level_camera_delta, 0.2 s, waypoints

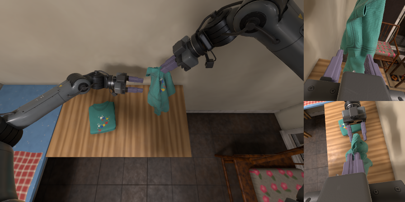R 50 364 301, -65 76 0, 0 0 100, 3. L -57 513 316, 98 21 0, 0 -1 -100, 48. Base. Head 0 66. Camera 926, 0 91 41, 100 0 0

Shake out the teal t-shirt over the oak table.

R500500500500500500497 L507500500 B500500500
